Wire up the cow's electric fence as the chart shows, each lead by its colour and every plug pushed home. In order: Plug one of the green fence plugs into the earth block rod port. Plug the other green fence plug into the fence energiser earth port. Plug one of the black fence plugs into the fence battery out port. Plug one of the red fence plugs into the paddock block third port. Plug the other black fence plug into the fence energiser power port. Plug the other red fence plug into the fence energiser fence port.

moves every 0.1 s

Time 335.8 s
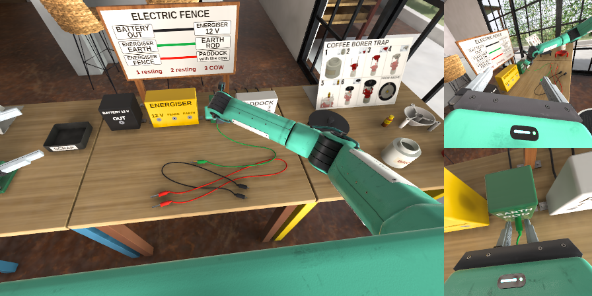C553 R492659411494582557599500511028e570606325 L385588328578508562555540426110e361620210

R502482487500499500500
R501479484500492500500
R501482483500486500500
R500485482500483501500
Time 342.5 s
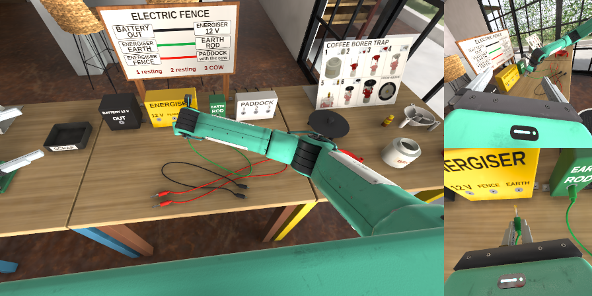C553 R463656390487581557598500522014e556607325 L385588328578508562555540426110e361620210

R499507517500511500500e480484508
R499507518500505501500e484484508
R500504512e491490505
R501500503
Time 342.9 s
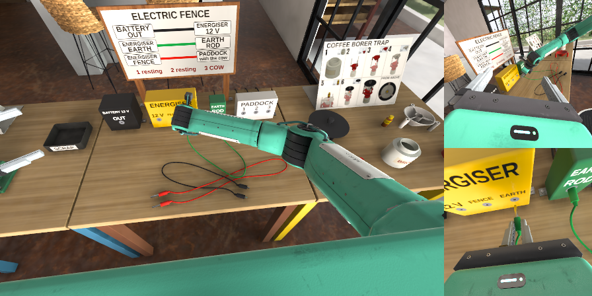C553 R462660397493581558599500511014e551602328 L385588328578508562555540426110e362620210

hold
hold
R500499503
R500500507500501499500e491492503
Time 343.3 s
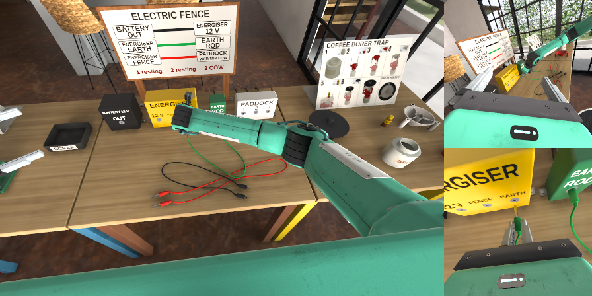C553 R462659398493581558599501512014e550601328 L385588328578508562555540426110e361620210

R500499509e490488505
R500499509e491490504
R500499509e492494502
R500498509
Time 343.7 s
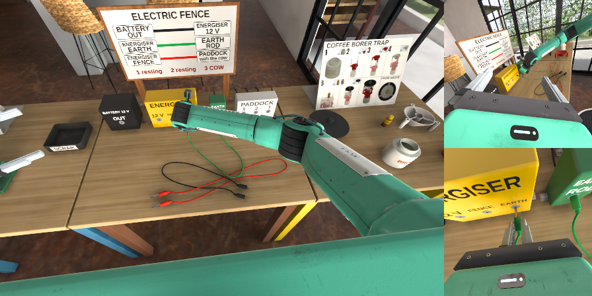C553 R462660402494581558599500511014e547597330 L385588328578508562555540426110e361620210

R500498508
R500498507
R500498507
R500498507
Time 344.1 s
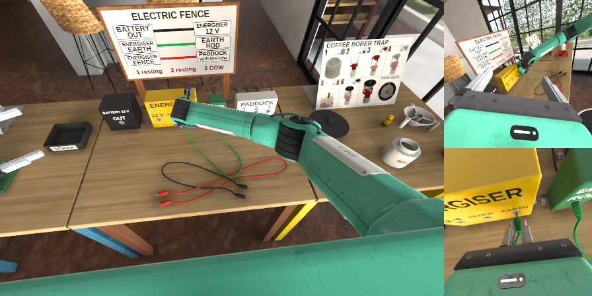C553 R461660405494582558599500511014e545597330 L385588328578508562555540426110e361620210

R500498508
R499498509
R499498510
R499498510
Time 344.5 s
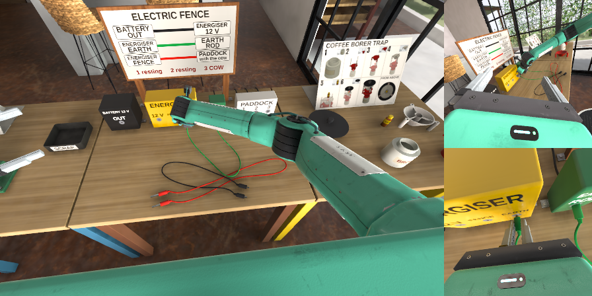C553 R461660408495582557599499511014e543596330 L384588328578508562555540426110e361620211

R499498511
R499498510
hold
hold
